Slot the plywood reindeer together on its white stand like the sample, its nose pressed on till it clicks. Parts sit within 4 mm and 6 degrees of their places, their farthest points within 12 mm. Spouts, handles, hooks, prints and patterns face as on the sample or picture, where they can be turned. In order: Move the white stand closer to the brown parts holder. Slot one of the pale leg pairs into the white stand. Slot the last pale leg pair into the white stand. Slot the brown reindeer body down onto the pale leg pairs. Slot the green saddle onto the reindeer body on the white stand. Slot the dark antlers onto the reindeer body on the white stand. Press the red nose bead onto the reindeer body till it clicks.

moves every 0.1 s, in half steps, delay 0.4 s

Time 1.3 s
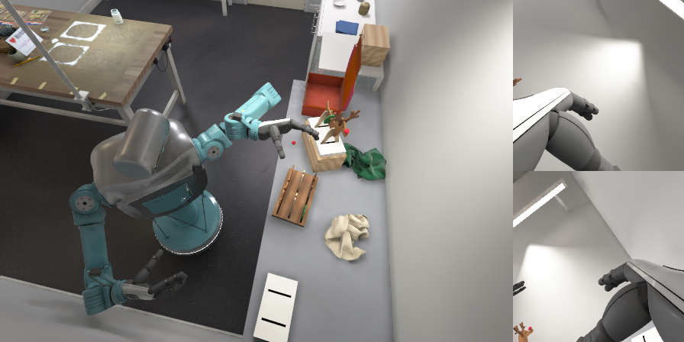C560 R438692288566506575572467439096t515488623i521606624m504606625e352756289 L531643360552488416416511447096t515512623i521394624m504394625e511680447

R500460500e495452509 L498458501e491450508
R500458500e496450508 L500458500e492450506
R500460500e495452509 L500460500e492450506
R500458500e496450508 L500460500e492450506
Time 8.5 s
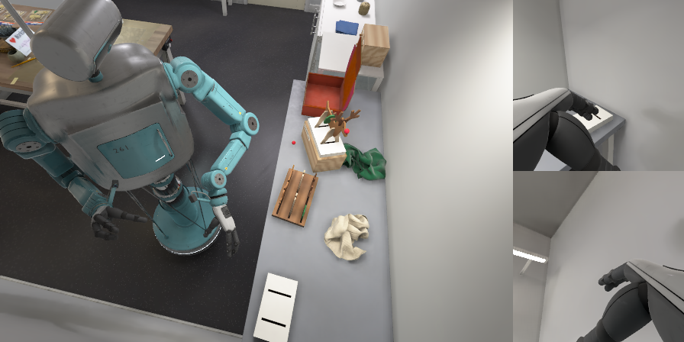C560 R415669309596496472480420444096t515488623i521606624m504606625e320714376 L466729307469577444420512559096t515512623i521394624m504394625e488701417

L468550449510498499500e462488436
L478536464
L489518481500500500500
hold
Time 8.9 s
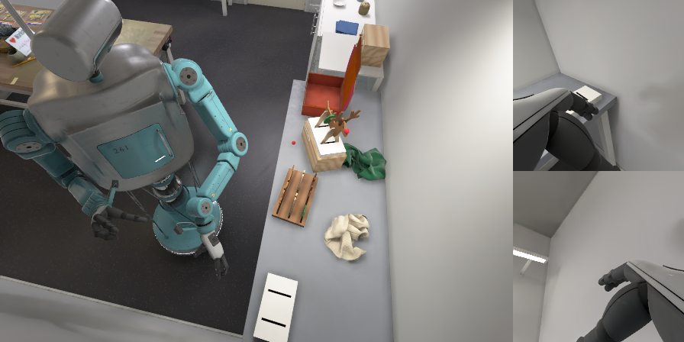C560 R415669309596496472480420444096t515488623i521606624m504606625e320714376 L456743293471587461420500560096t515512623i521394624m504394625e476702396

L500500500
hold
hold
hold
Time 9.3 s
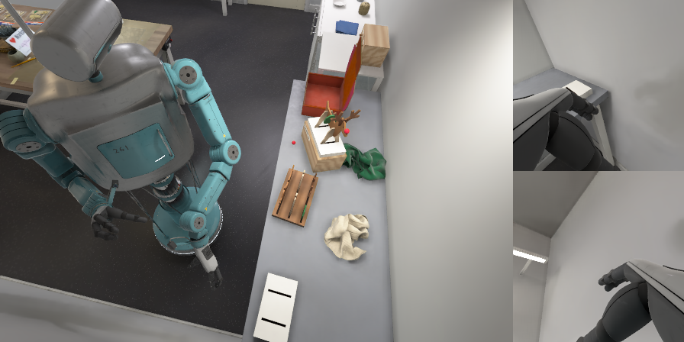C560 R415669309596496472480420444096t515488623i521606624m504606625e320714376 L453748288471588462420500560096t515512623i521394624m504394625e472701390

B503499502
B511497510
B522494520
B534491530
B544488539
B552486546
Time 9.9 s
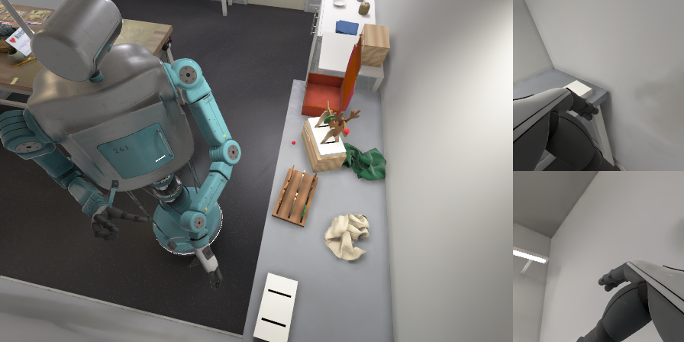C560 R416669308596496473481420444096t515488623i521606624m504606625e321714373 L455748287472588461419500559096t515512623i521394624m504394625e473701389

B557485551
B560485554
B561485555
B560486554
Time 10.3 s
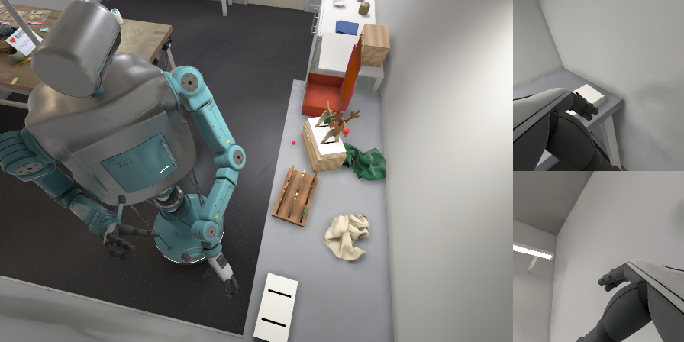C560 R432669293599496484487420442096t515488623i521606624m504606625e330714347 L473748277476588458413500549096t515512623i521394624m504394625e479701381

B557486551
B551487546
B542489538
B532492529
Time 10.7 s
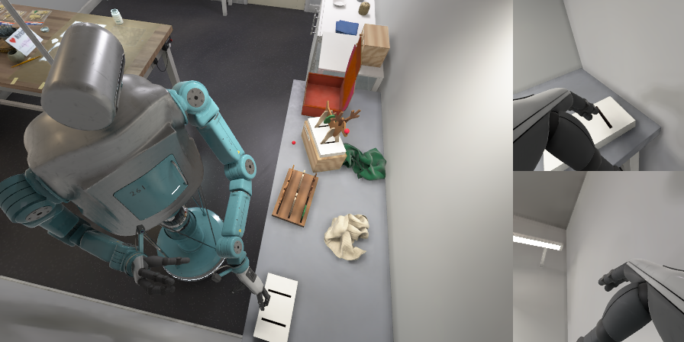C560 R459669275600496501497420440096t515488623i521606624m504606625e349714312 L501748267483588455406500534096t515512623i521394624m504394625e490701370

L498498504 B522494520
B510497510
hold
hold
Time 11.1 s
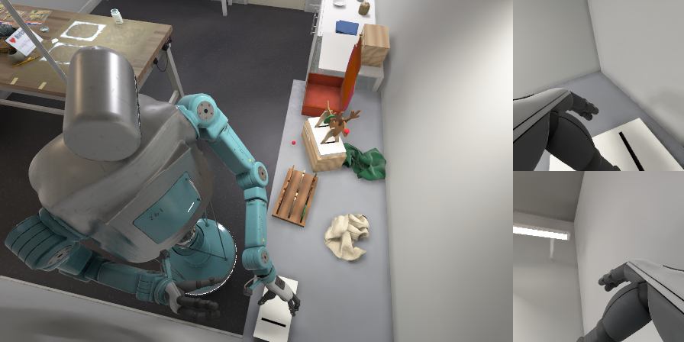C560 R480669266599496513505420440096t515488623i521606624m504606625e366714289 L523749262489588453403500523096t515512623i521394624m504394625e499701364

hold
hold
hold
hold
